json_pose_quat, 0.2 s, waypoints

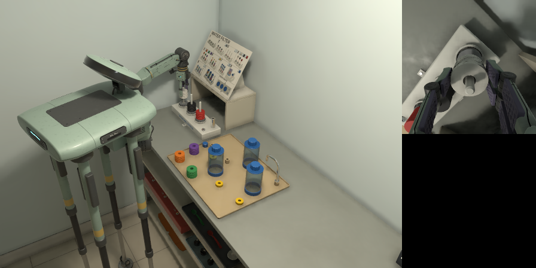R 770 263 148, 0 0 -100, 91 42 0, 52. Base. Camera -608 -1247 1243, 59 57 -57, 70 -71 0
{"arm": {"position": [0.770, 0.263, 0.148], "rotation": [0.002, -0.538, -0.843, 0.001], "gripper": 0.052}, "base": [0.000, 0.000, 0.000]}

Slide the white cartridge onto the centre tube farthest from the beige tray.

{"arm": {"position": [0.770, 0.263, 0.119], "gripper": 0.046}}
